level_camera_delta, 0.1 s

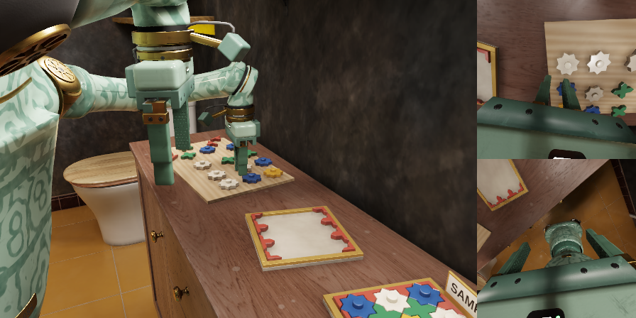R -86 169 457, 0 100 0, -4 0 -100, 110. L -3 350 851, 0 100 0, -24 0 97, 22. Base. Camera 1169, -1 36 93, 100 3 0

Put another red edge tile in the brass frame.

R500500500500500500500 L461500543500497500500 B500500500
